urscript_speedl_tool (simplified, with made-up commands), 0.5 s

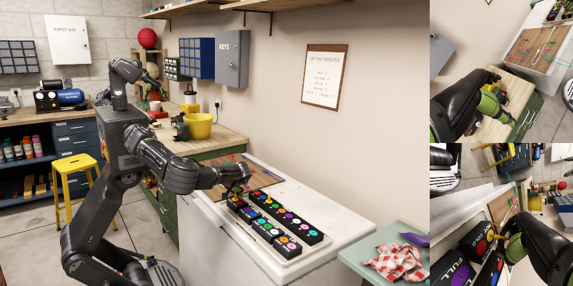R 97 618 1052, 42 82 39, -70 2 71, 1, tips 17 35 106, 18 56 108, 7 45 63, -10 43 56, -22 42 51. L -355 319 1636, -1 100 0, -100 -1 0, 96, tips 15 12 123, 21 -106 124, 4 -106 125, -13 -107 122, -28 -104 102. Base. Camera 686, 0 34 94, 100 0 0

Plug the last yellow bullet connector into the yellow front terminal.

right: speedl(in_tool([0.011, -0.001, -0.007, 0.00, 0.00, 0.00]), a=5)
right: rq_move(255)
right: set_thumb([0.000, 0.000, 0.000])
right: set_index([0.000, 0.000, 0.000])
right: set_middle([0.000, 0.000, 0.000])
right: set_ring([0.000, 0.000, 0.000])
right: set_little([0.000, 0.000, 0.000])
left: speedl(in_tool([-0.001, 0.001, 0.000, 0.00, 0.00, 0.00]), a=5)
left: rq_move(0)
left: set_thumb([0.000, 0.000, 0.000])
left: set_index([0.000, 0.000, 0.000])
left: set_middle([0.000, 0.000, 0.000])
left: set_ring([0.000, 0.000, 0.000])
left: set_little([0.000, 0.000, 0.000])
set_base([0.000, 0.000, 0.000])
